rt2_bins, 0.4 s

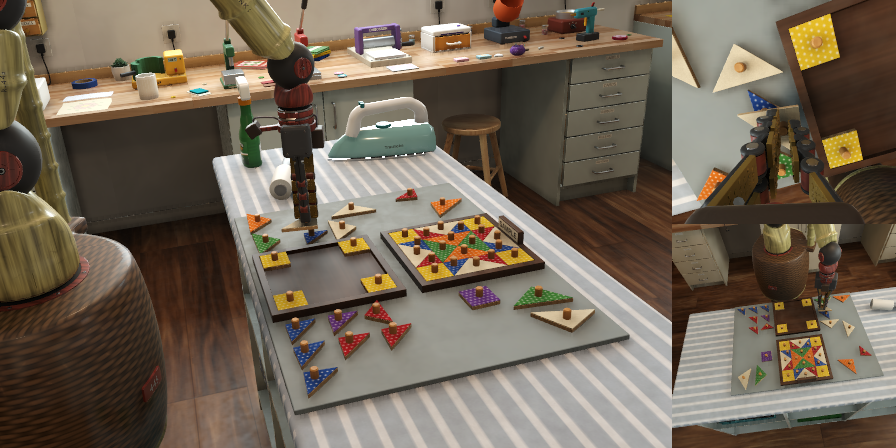R 385 358 81, 0 0 -100, 15 -99 0, 8. Base. Camera 684 -797 597, -19 89 -42, 98 17 -7

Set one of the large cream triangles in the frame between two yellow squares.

0 143 95 125 128 128 36 255 128 128 128
